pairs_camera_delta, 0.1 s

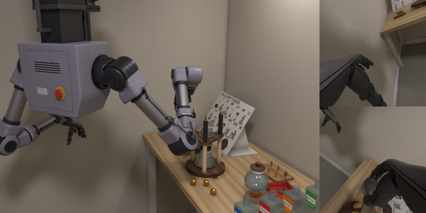R 105 25 1453, 4 96 28, -34 -25 90, 50, tips 16 14 124, 23 78 126, 5 80 125, -12 43 55, -28 39 51. L -463 182 1671, 2 96 27, -47 25 -85, 96, tips 15 12 123, 26 -105 124, 5 -106 125, -16 -106 122, -40 -102 103. Base. Camera 706, -1 -96 -27

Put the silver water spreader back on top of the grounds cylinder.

R: position x=+32 y=-32 z=-24 rotation rx=-1.1 ry=-1.7 rz=+0.6 grip=-15 thumb thumb_x=+1 thumb_y=+12 thumb_z=-1 index index_x=-1 index_y=-6 index_z=-1 middle middle_x=+0 middle_y=-6 middle_z=-1 ring ring_x=+0 ring_y=-1 ring_z=+1 little little_x=+0 little_y=+0 little_z=+0 | L: position x=+0 y=+0 z=+0 rotation rx=+0.0 ry=+0.0 rz=+0.1 | base forward=+0 left=+0 turn_left=+0.0
